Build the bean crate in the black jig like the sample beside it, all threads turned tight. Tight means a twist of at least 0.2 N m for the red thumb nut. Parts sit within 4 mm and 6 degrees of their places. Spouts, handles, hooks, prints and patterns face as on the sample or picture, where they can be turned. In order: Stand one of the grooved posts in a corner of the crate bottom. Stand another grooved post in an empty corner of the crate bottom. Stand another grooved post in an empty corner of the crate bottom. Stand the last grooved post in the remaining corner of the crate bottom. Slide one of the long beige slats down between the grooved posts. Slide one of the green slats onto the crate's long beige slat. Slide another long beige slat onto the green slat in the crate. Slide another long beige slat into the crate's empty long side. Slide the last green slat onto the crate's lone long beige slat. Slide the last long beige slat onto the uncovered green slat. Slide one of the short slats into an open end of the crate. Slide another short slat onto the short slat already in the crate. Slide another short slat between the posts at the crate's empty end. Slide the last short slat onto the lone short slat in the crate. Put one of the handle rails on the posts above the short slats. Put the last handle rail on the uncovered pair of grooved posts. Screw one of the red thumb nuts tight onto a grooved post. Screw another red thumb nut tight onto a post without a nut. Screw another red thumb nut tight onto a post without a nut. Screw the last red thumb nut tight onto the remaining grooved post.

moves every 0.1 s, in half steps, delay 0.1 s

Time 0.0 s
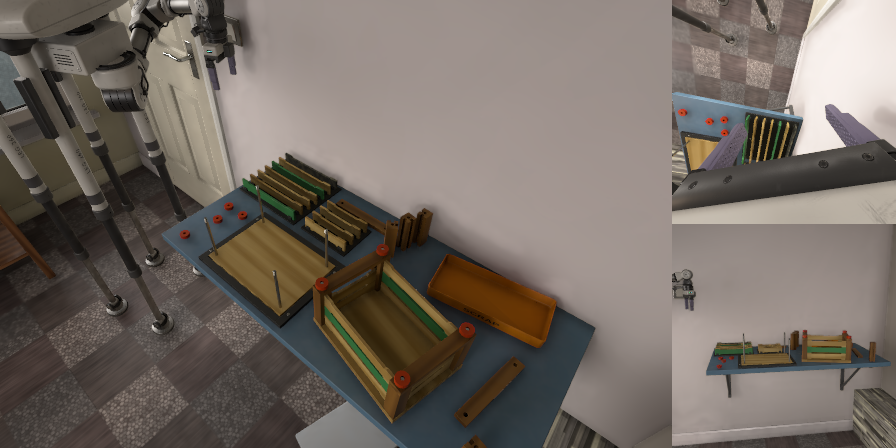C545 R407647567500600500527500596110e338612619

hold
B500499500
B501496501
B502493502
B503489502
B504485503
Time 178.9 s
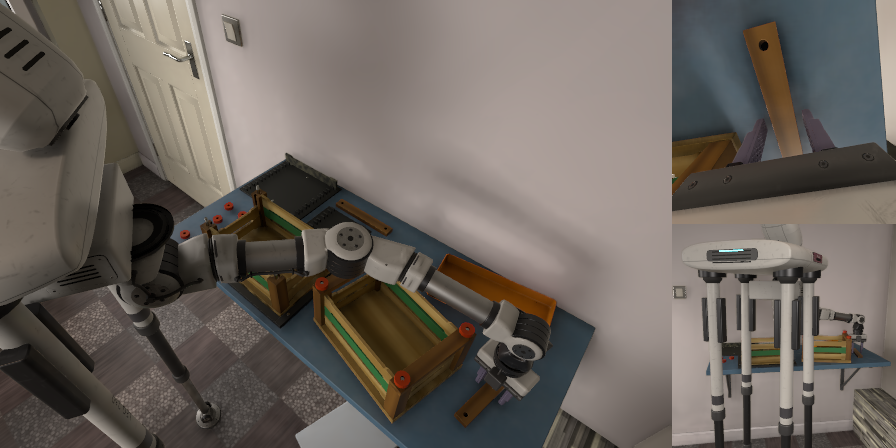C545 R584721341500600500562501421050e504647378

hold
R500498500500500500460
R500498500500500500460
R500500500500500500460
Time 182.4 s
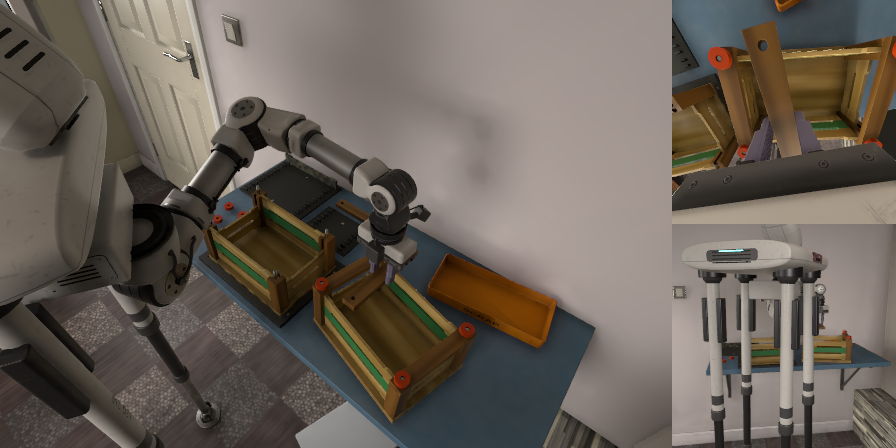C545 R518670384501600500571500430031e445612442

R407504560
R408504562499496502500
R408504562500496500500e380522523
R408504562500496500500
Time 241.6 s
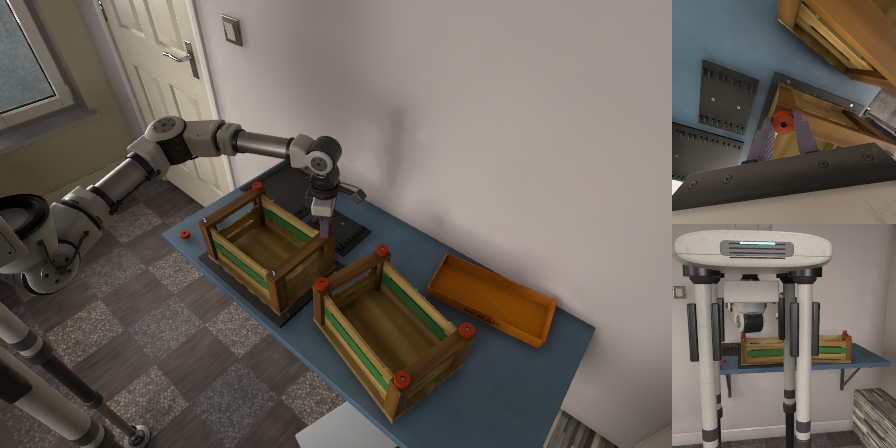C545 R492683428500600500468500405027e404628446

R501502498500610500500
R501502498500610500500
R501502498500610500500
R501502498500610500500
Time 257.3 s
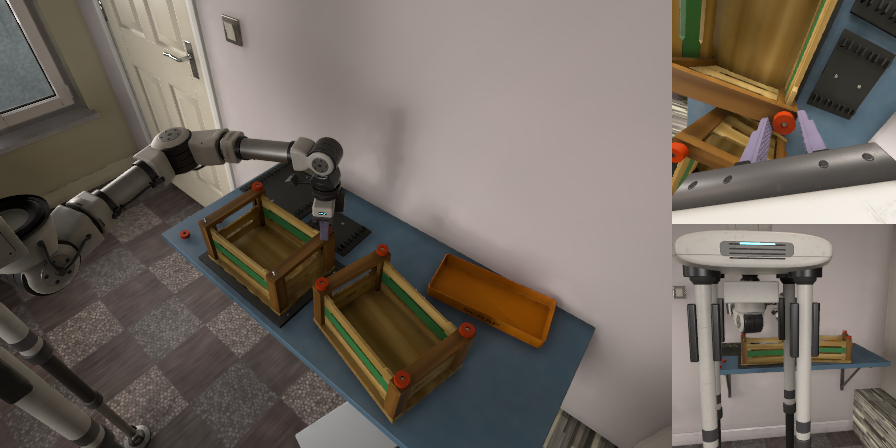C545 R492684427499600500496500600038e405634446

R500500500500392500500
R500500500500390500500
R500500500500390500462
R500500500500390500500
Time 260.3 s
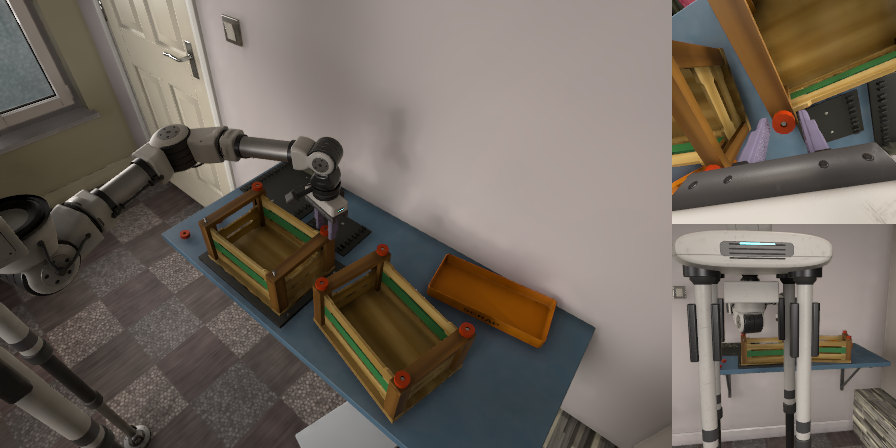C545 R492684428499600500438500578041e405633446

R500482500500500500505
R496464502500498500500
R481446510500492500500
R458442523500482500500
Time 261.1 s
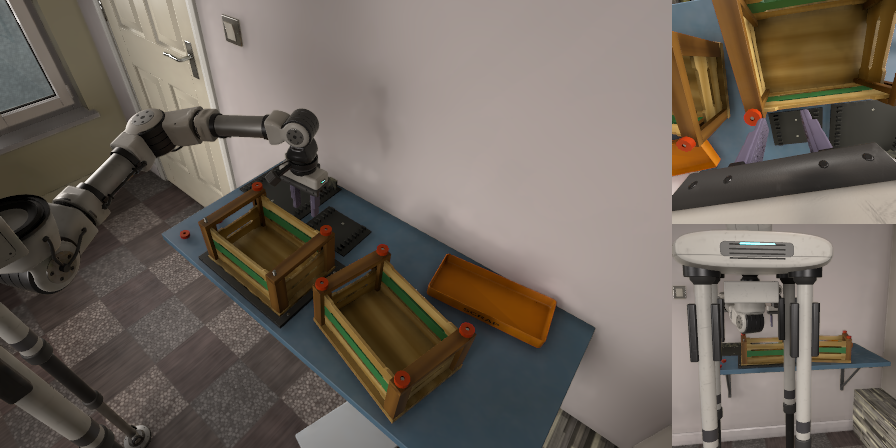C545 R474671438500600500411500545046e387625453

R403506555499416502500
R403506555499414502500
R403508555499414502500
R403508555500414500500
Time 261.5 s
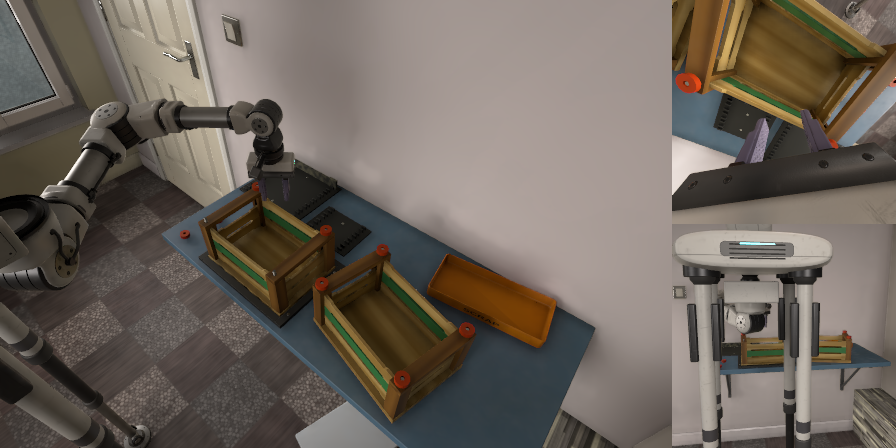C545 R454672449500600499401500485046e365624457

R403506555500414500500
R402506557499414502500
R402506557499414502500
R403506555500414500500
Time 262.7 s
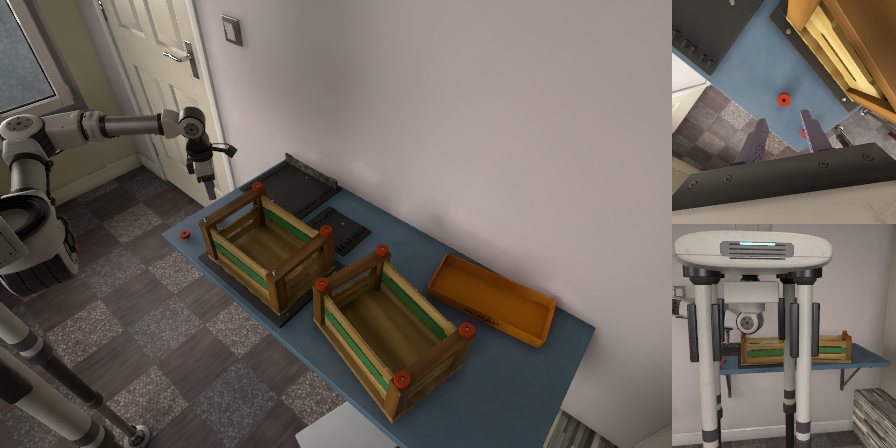C545 R405698477501600499541499409046e320630448

R493578502502466501500
R499552502500486500500
R499526502501496498500
R500508500
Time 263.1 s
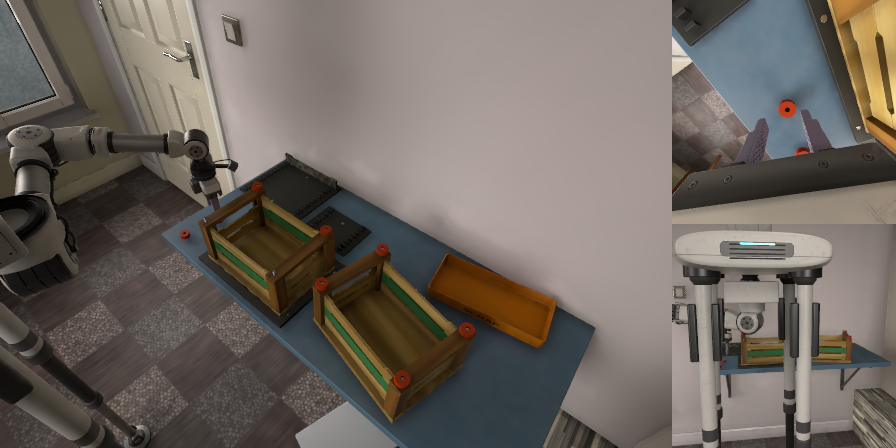C545 R404710477501600500555500416046e320635449

hold
hold
R501510496
R502522491499500502500
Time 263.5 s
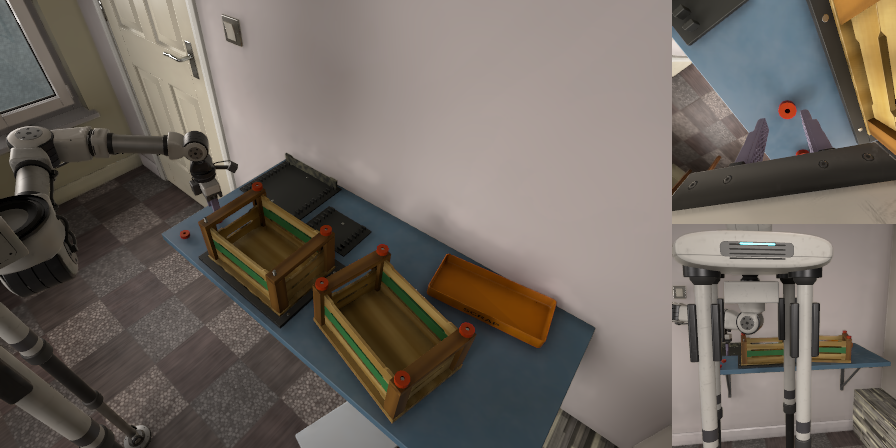C545 R404711477501600500555500416046e320636449

R504538493
R503548497
R501542498
R498528499
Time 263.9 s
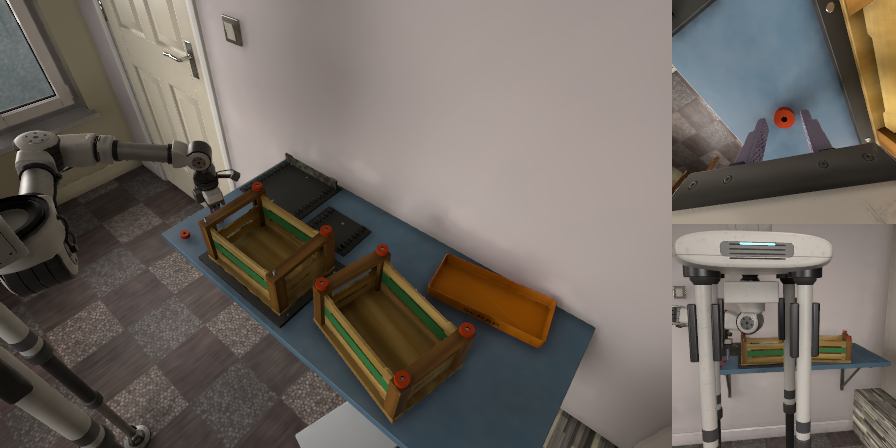C545 R404720476500600500555500416046e321640450

R500514500
hold
hold
R500498500502500501460
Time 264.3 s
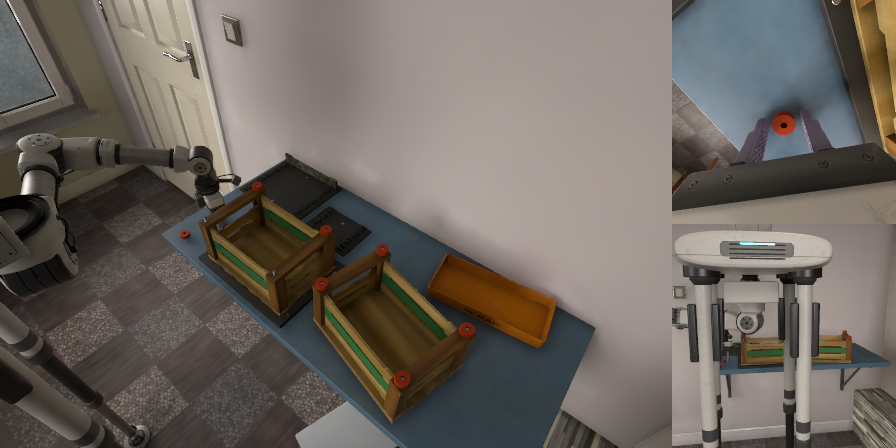C545 R404721476500600500555500416046e321641450

R500498500502500501460
R500500500500500500460
R500500500498500499460
R500500500500500500471
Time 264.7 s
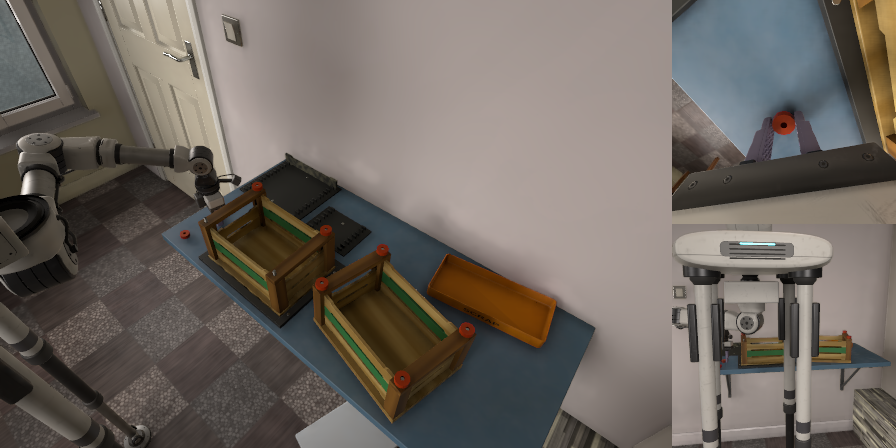C545 R404721476500600500555500416027e321641450

hold
hold
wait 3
R500488500
R500470500500498500500
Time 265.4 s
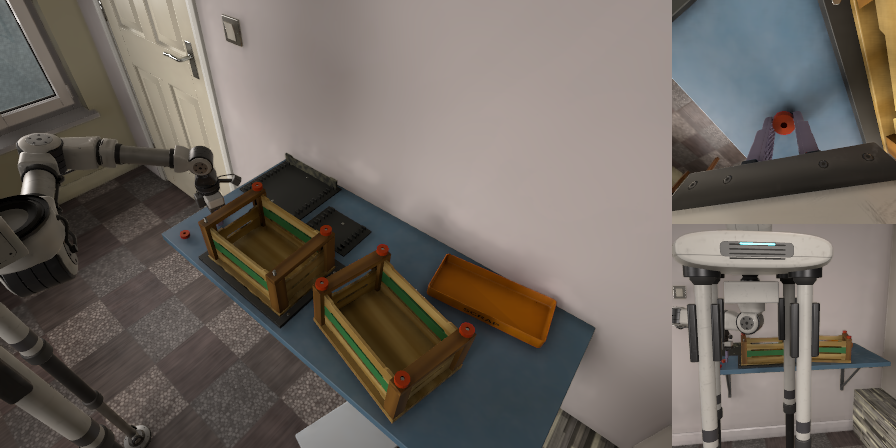C545 R404721476500600500555500416027e321640450

R500444497500488500500
R501426493500472500500e494472495
R502418488498448499500e495464493
R504420483497428500500e494456492
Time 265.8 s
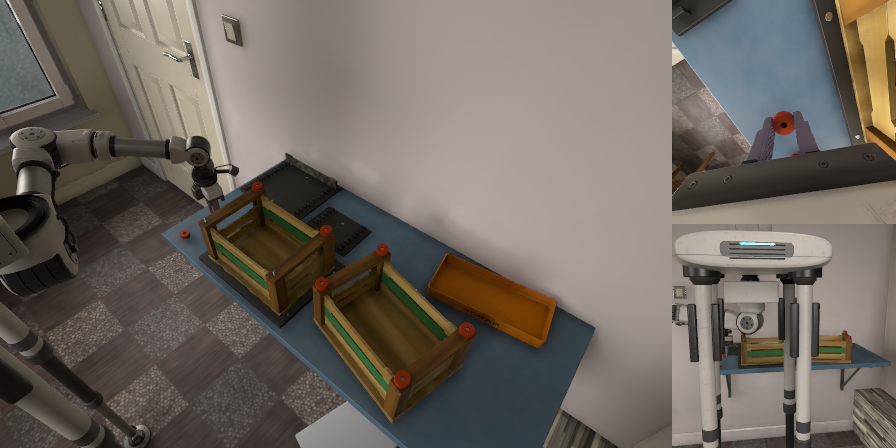C545 R405709475500600501566501425027e320634448

R506424474499418502500
R507428467500416500500
R507432457500414500500
R511438449498414499500
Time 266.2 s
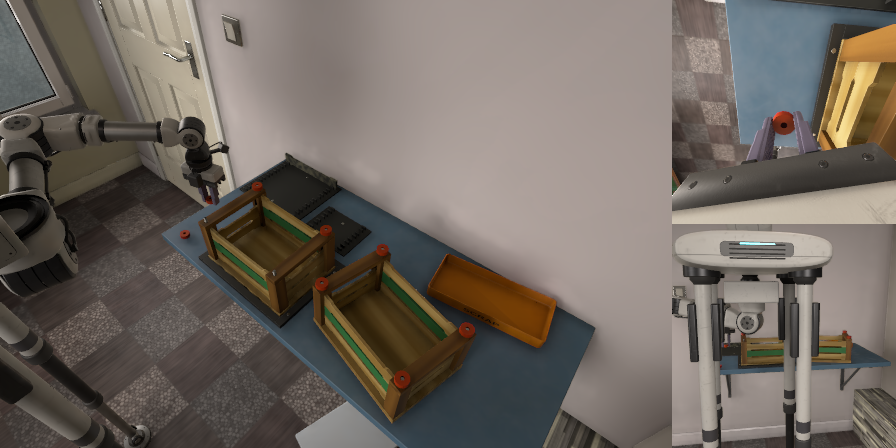C545 R406693469500600500597500475027e319623446

R513446440498416499500
R515454435497416500500
R515458432499414502500e507476495
R516460430500416500500e507486498
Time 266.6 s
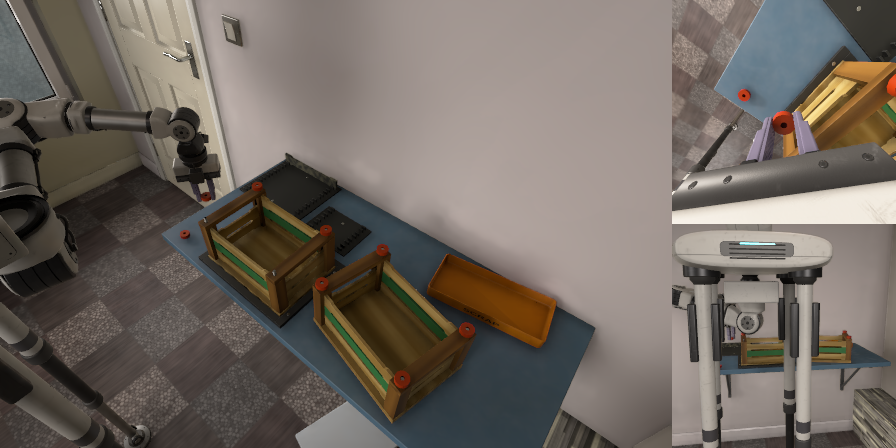C545 R408682456500600500594500535027e320614444

R514464429498418499500e507494501
R513468430497426500500e510492503
R511482442497450500500e510494503
R510496456500474500500e512490502
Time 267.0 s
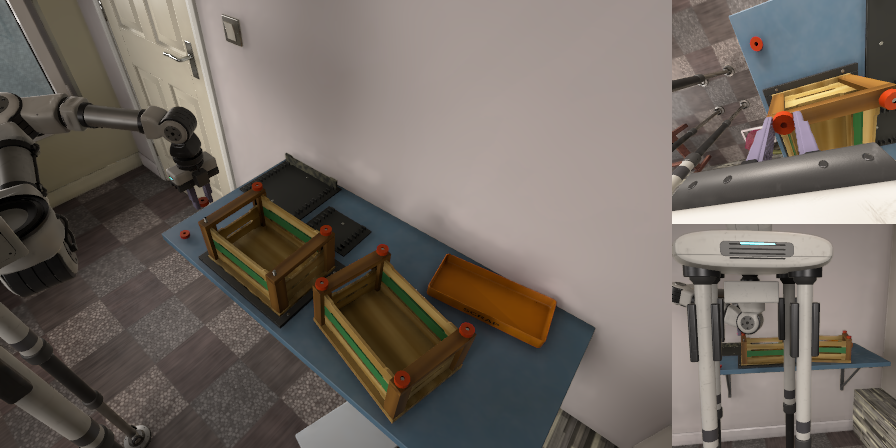C545 R411674442500600500561500579027e322612444

R505506475
R503512490
R501510498
R500504500
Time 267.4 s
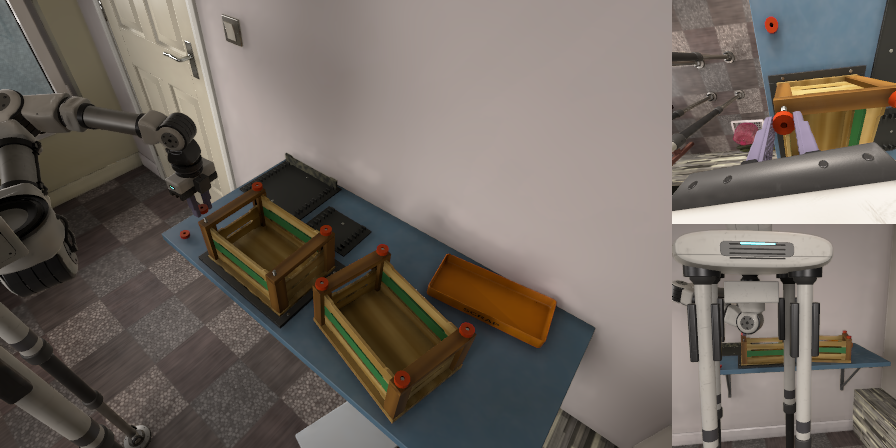C545 R412676437500600500556500583027e323611444

hold
hold
R499502502
R499508502
R499510502
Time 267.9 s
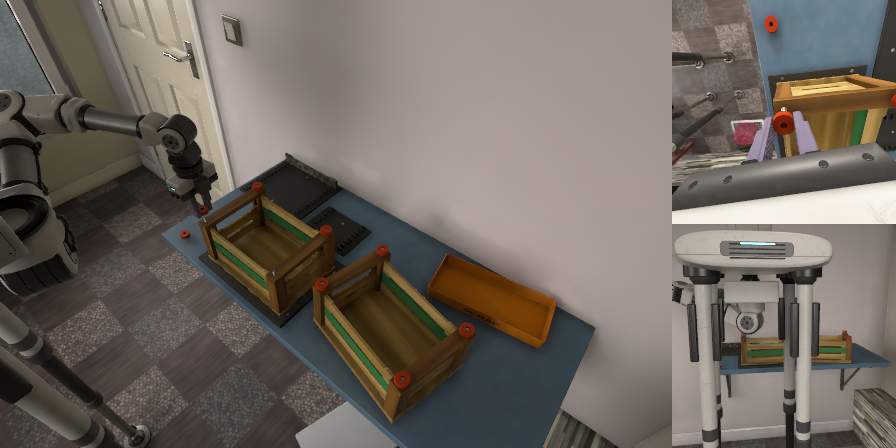C545 R412677437500600500556500583027e323612444

R499512502
R499512502
R500512500
R500512500
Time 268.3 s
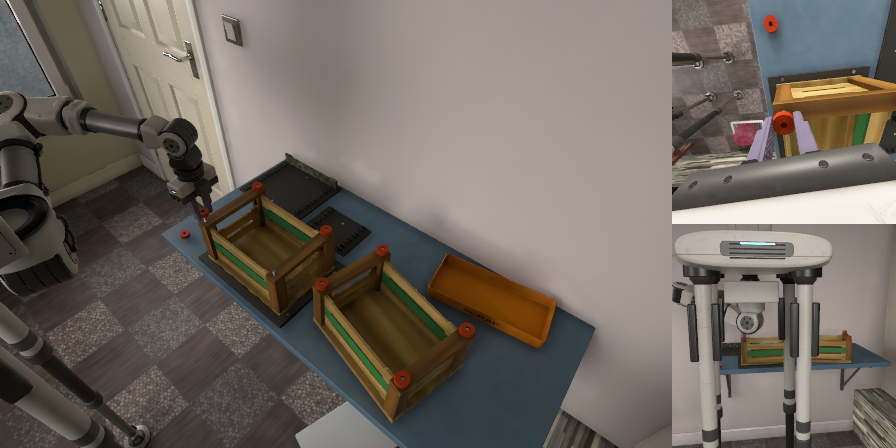C545 R412679438500600500556500583027e323613445

R500512500
R500512500
R500510500
R500512500
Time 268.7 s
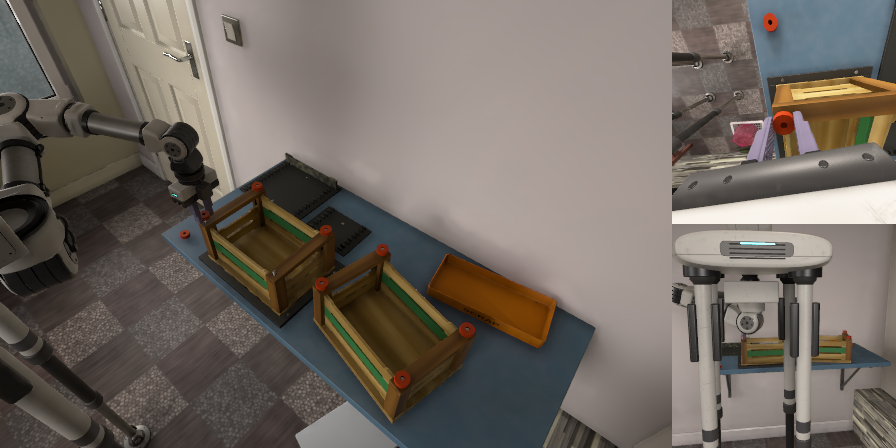C545 R412682438500600500556500583027e323614445

R500512500500502500500
R500508500500534500500
R500502500499576502500
R500502500500602500500
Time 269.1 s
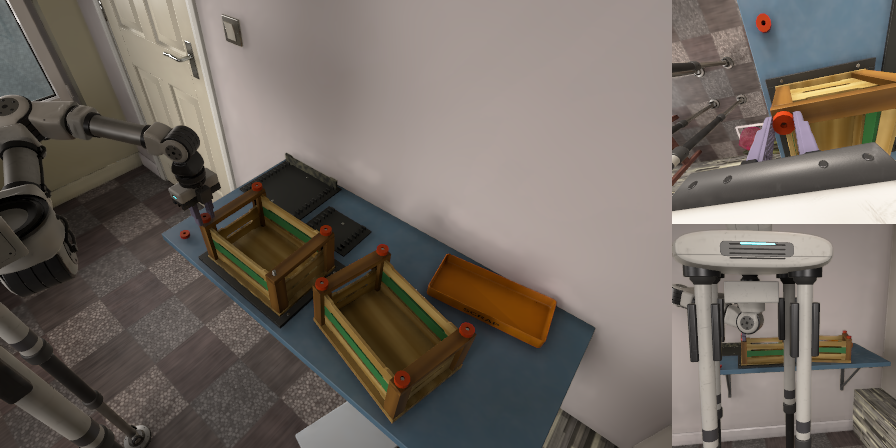C545 R412683438500600500575500566027e323616446

R500502500500610500500e498540512
R500502500500610500500
R500502500500608500500
R500502500500608500500
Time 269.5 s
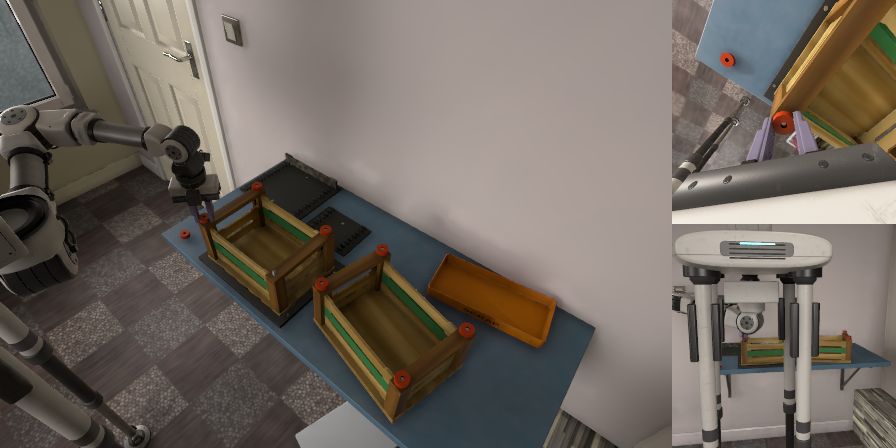C545 R412683437500600500600500493027e323624448

R500502500500608500500
R500502500500610500500e504534508
R500502500500610500500
R500502500500608500500
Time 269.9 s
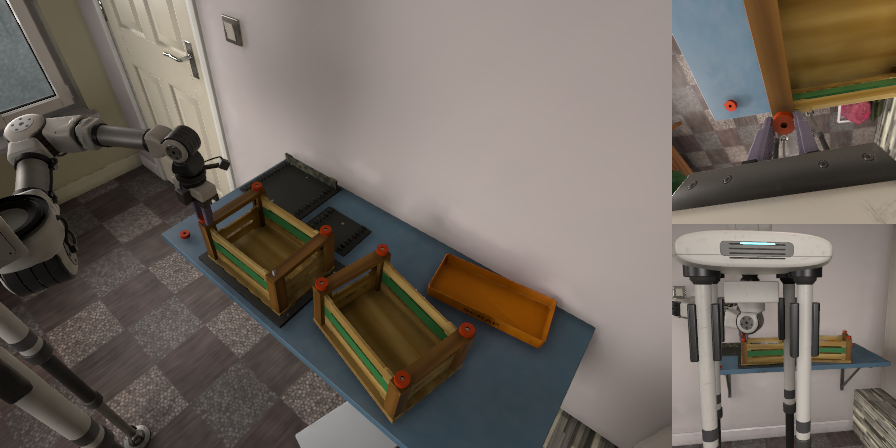C545 R412683438500600500565500424027e323630450

R500502500500608500500
R500502500500610500500
R500502500501610498500
R500502500501610498500e503528503
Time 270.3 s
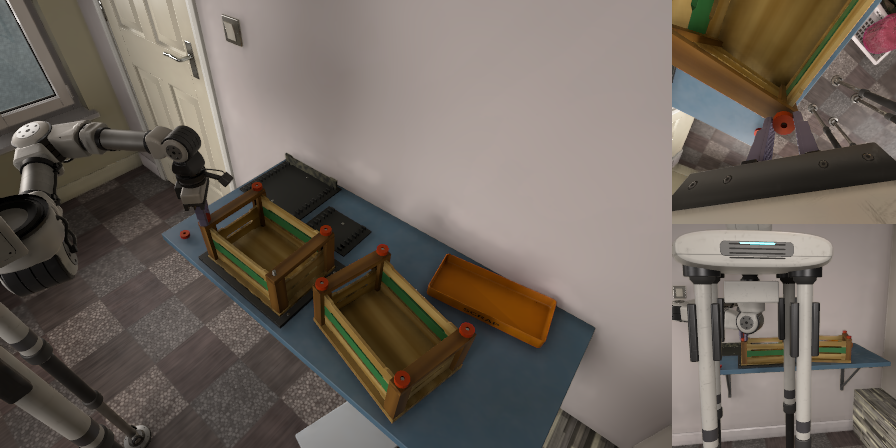C545 R412683438499600500492500400027e324635451

R500502500500608500500
R500502500500608500500e500502500
R500502500500610500500e497484497
R500502500500610500500
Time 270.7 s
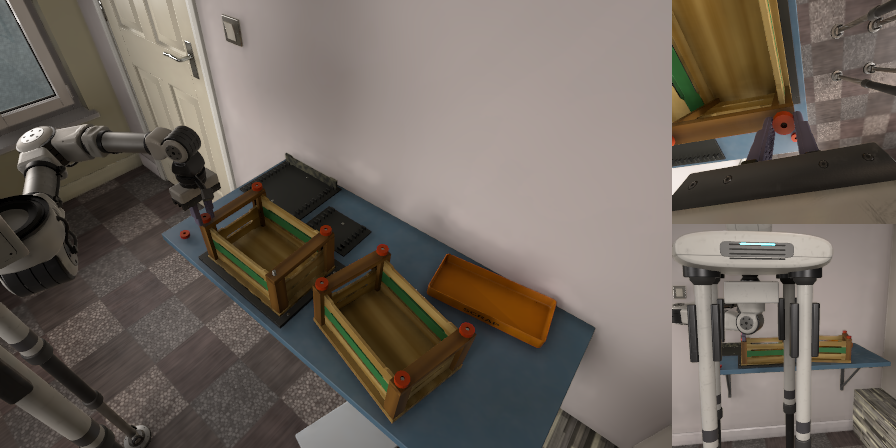C545 R412683438499600500424500435027e324636451

R500502500500608500500
R501502498500608500500
R501502498500610500500e498490499
R500502500498610499500e495484496
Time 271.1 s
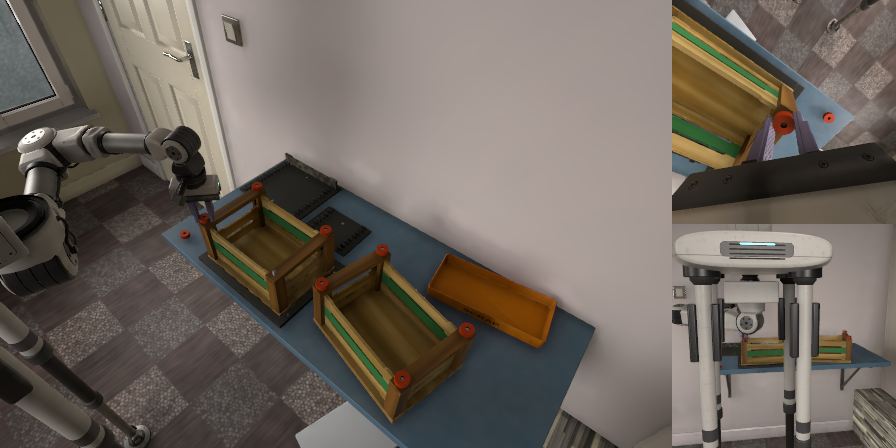C545 R412683438500600501400500508027e324637451

R500502500498608499500
R500502500500608500500
R500502500500610500500
R500502500498610499500e497492497
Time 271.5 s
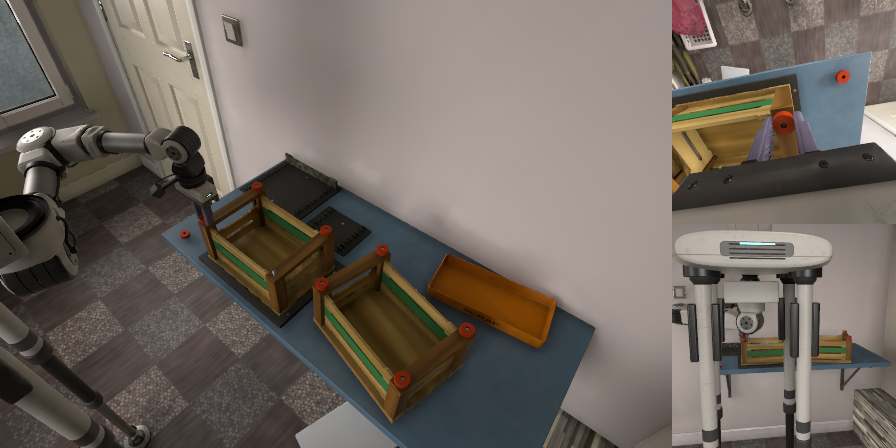C545 R412683438500600500435500576027e324639451

R500502500498606499500
R500502500500574500500
hold
R500502500500506500500
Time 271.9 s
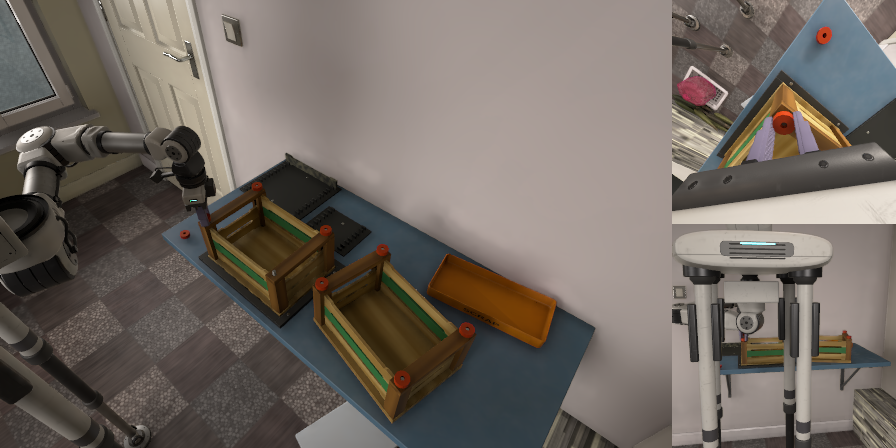C545 R412683438500600500483500598027e324637451

hold
R500502500500500500511
hold
hold
hold
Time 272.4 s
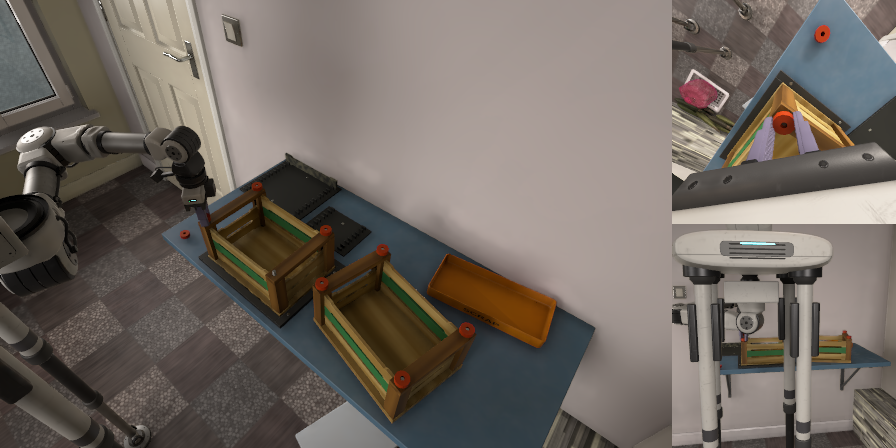C545 R412683438500600500483500599035e324638451

R500500500500496500500
R500498500500460500500
R500496500500416500500e493474496
R499496502500390500500
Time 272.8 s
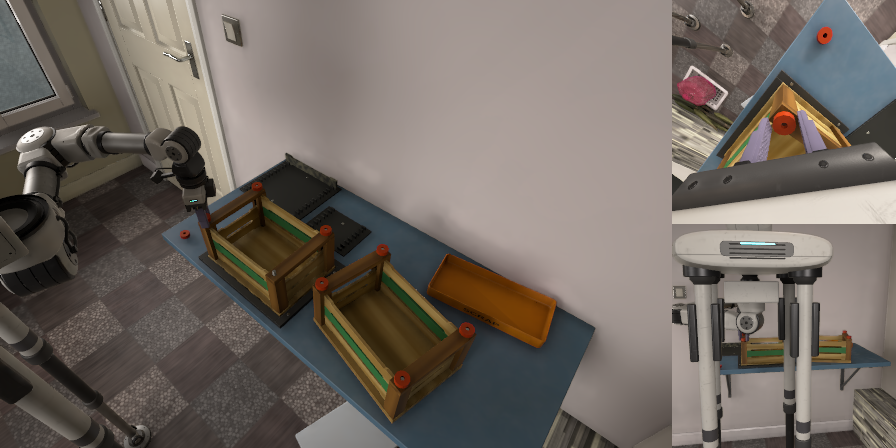C545 R412683438500600500465500594038e324635451

R500498500500384500500
R500500500500382500500
R500500500500382500500
R500500500500382500500
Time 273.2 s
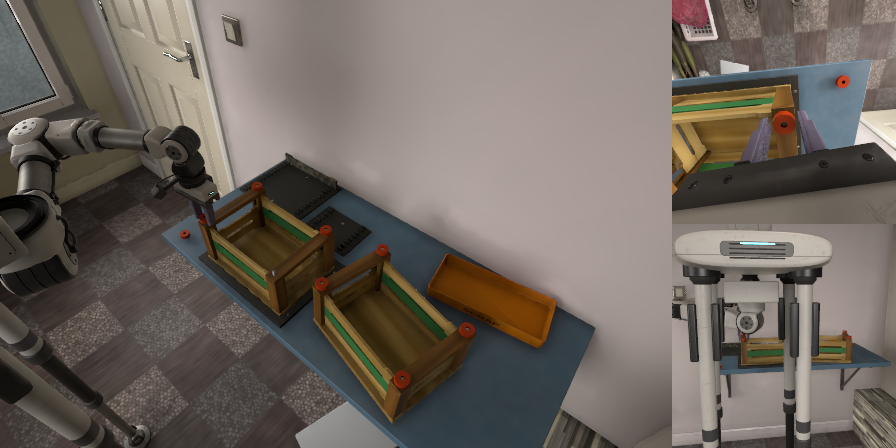C545 R412683438500600500407500536038e323629449

R500500500500382500500
R500500500500384500500
R500500500500384500500
R500500500501382498500
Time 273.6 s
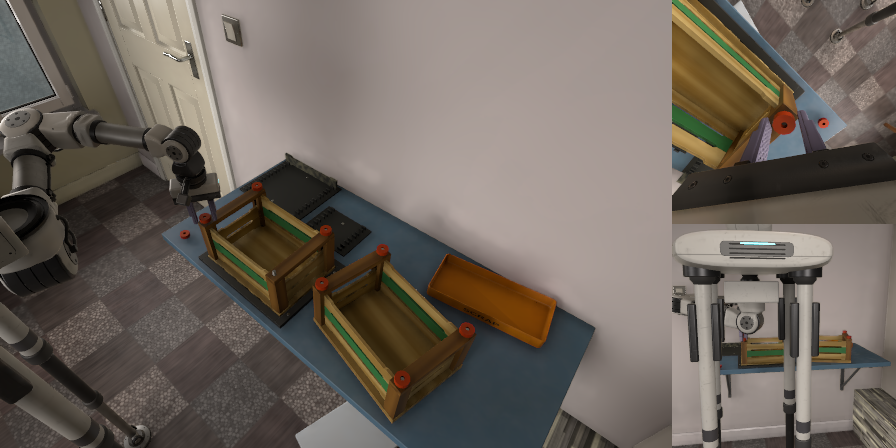C545 R412683438499600500411499454038e323622448

R500498500501382498500
R500498500498382499500
R500500500498382499500
R500500500500382500500e500490497
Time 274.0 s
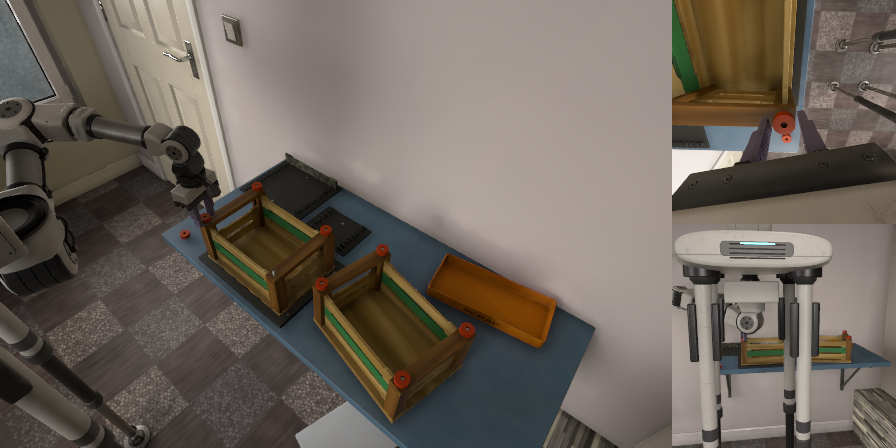C545 R412683438500600500476500403038e323614446

R500500500500384500500e500500500
R500500500500384500500e501496498
R500500500500382500500e500504500
R501500498500382500500
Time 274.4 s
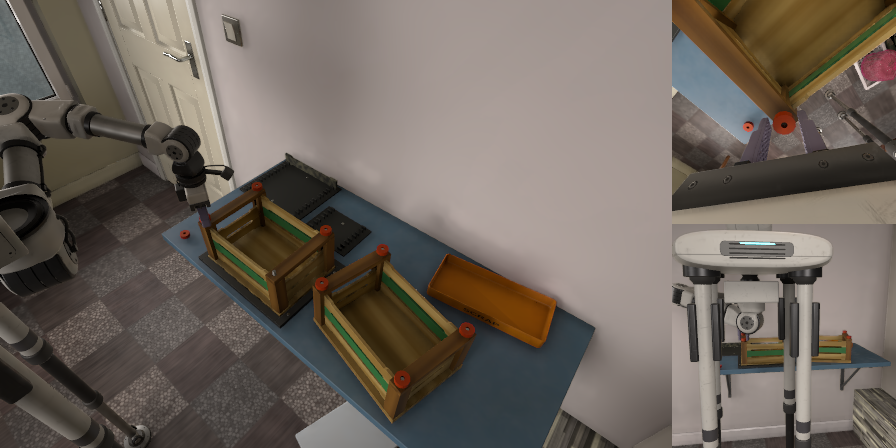C545 R412683438499600500557500418038e323614446

R500500500500382500500e499504502
R500500500500382500500e499504502
R500500500498384499500
R500500500500384500500e497502500
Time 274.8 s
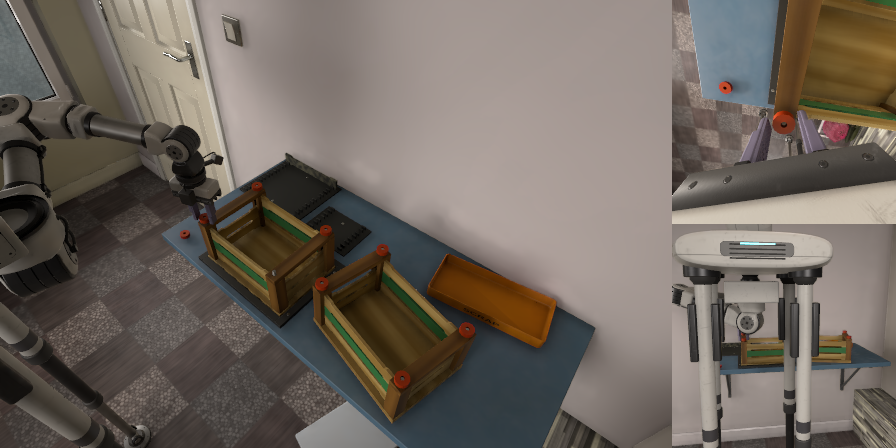C545 R412683438500600500599500489038e323613445

R500500500500382500462e497502500
R500502500500382500500
R500500500500386500500
R500498500500420500500
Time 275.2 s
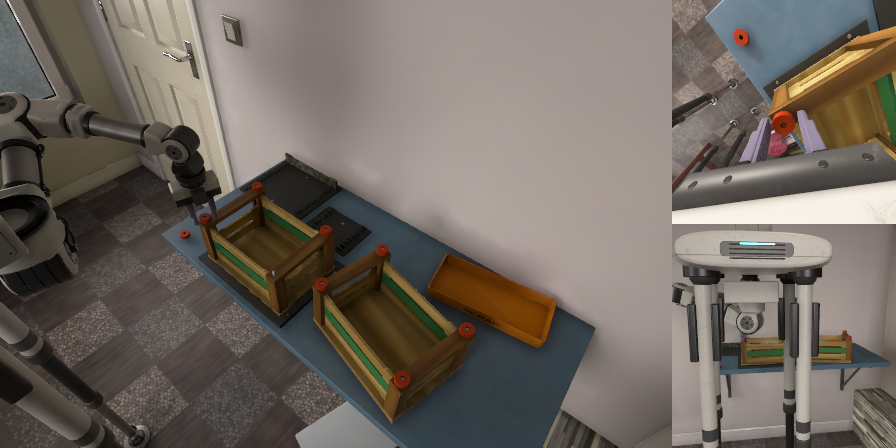C545 R412683438500600500574500567038e323610444

R500500500500468500500
R500500500500532500500
R500500500500584500500e496538515
R500500500500612500500
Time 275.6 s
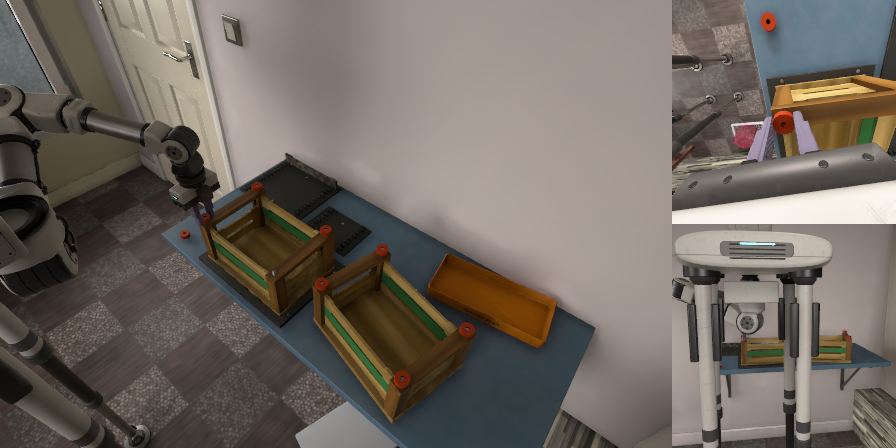C545 R412683437500600500570500572027e323611444

R500500500500620500500
R500500500500620500500
R500500500500618500500
R500500500500618500500e504540511
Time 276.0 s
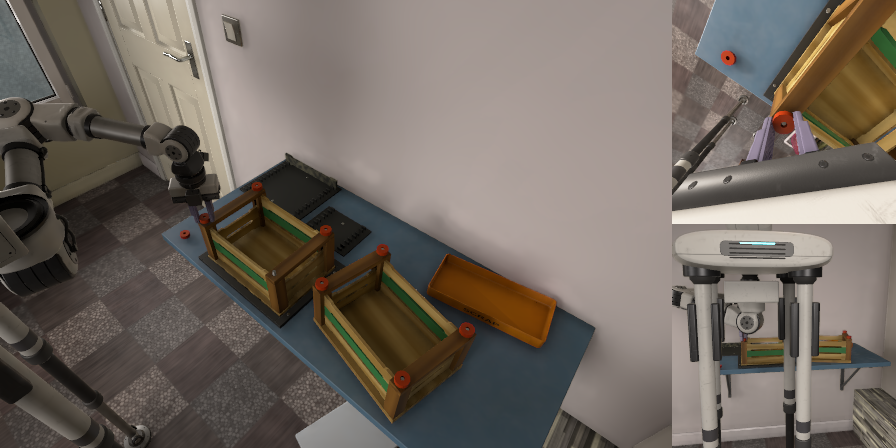C545 R412683437500600500600500495027e323619447

R500500500500620500500
R500500500500620500500
R500500500500620500500
R500500500500618500500
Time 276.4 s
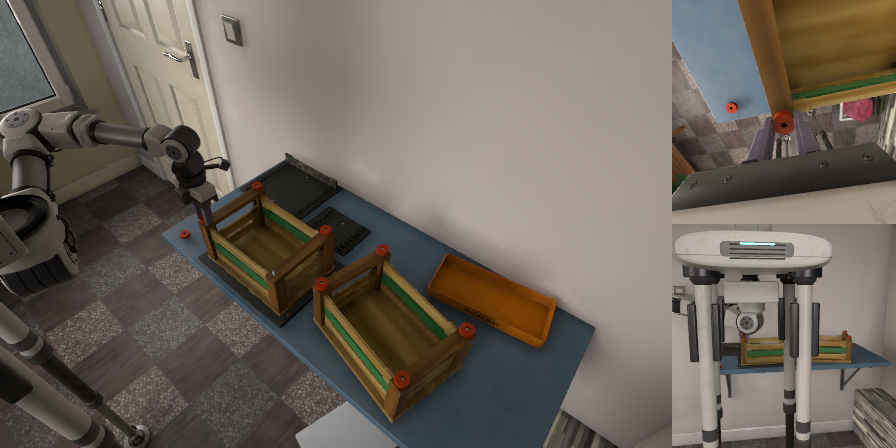C545 R412683438500600499561500421027e323627449

R500500500500618500500
R500500500501620498500
R500500500501620498500
R500500500501620498500e506536505
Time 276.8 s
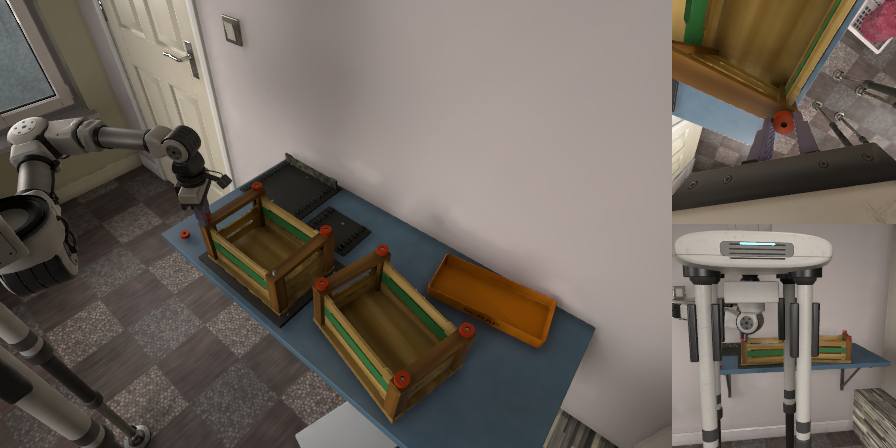C545 R412683438500600500480500402027e324633450

R500500500501618498500
R500500500501618498500
R500500500501620498500e497494497
R500500500501620498500e495484496
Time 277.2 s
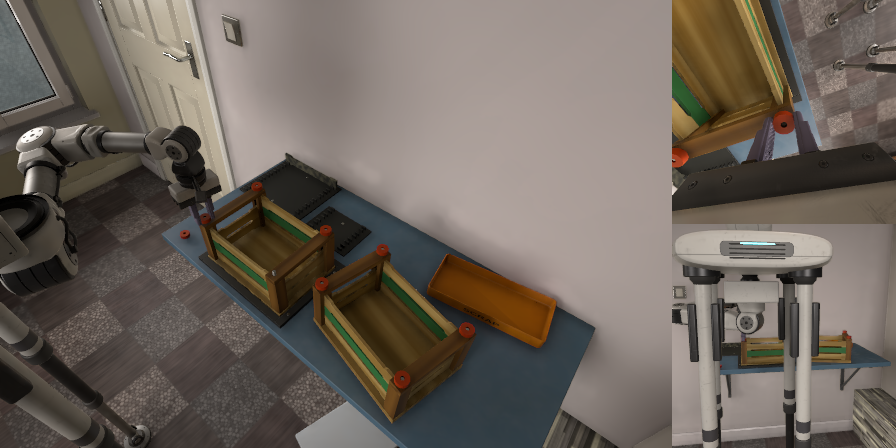C545 R412683438499600500413500451027e324637451

R500500500501618498500
R500500500501618498500
R500500500501620498500e500510500
R500500500500620500500e494486498
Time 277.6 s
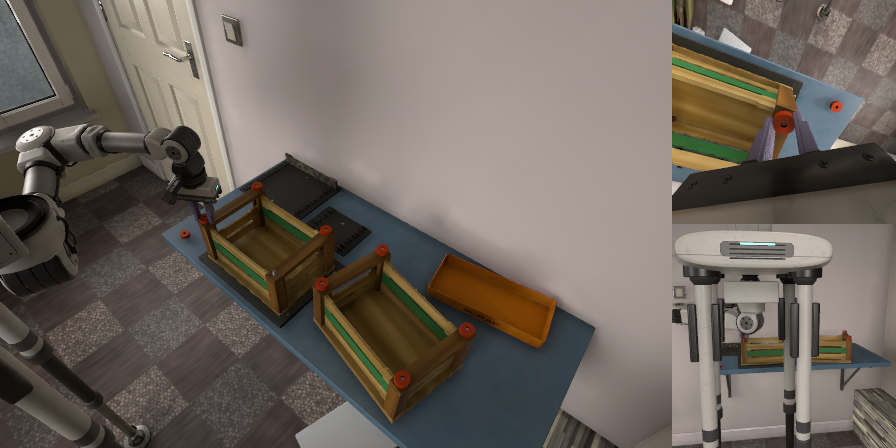C545 R412683438500600500406500535027e324638451

R500500500500620500511
R500500500498620499500
R500500500498616499500
R500500500500580500500
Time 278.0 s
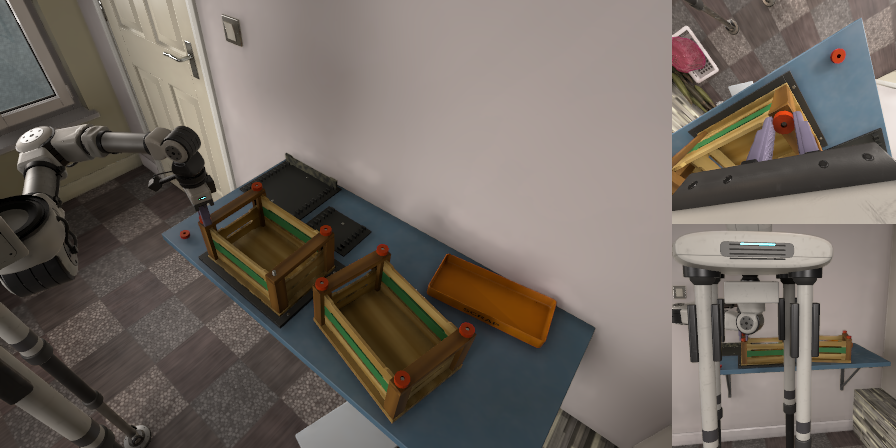C545 R412683438500600500466500594027e324639451

R500500500500534500500
hold
hold
hold
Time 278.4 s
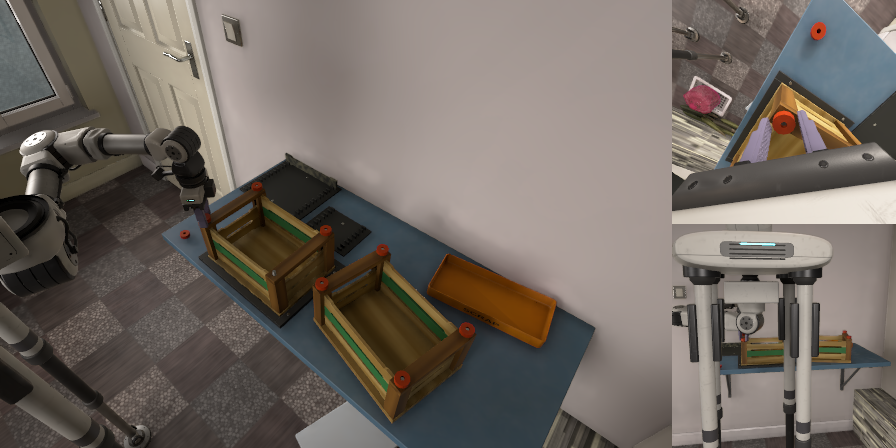C545 R412683438500600500490500599038e325640451

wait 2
R500500500500494500500
R500500500500454500500
R500500500500410500500
R500500500500386500500
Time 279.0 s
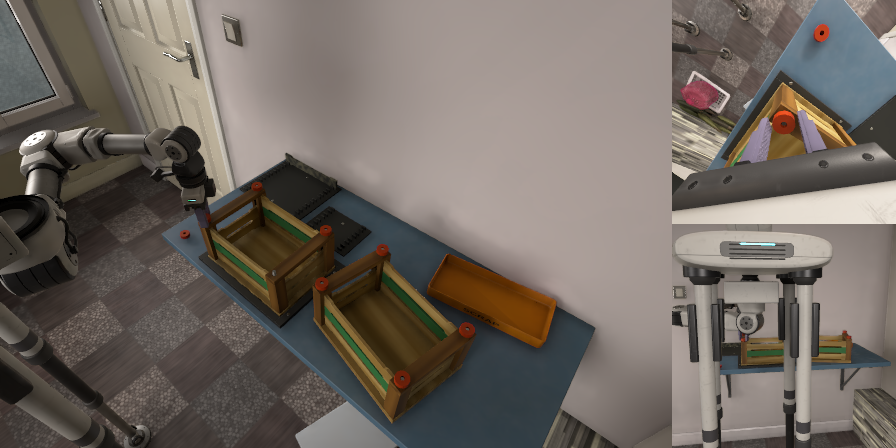C545 R412683438500600500469500595038e324638451

R500500500500382500500
R500500500500380500500
R500500500500380500500
R500500500500380500500
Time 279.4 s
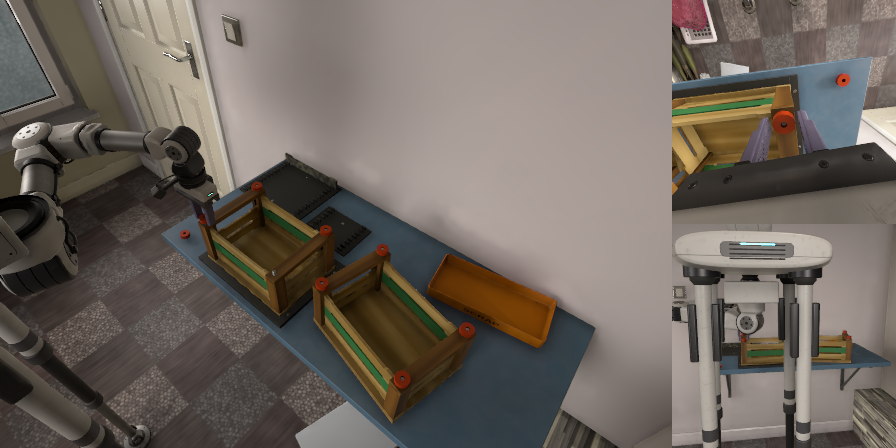C545 R412683438500600500408500538038e323632450

R500500500500382500500
R500500500500382500500
R500500500500382500500
R500500500498380499500
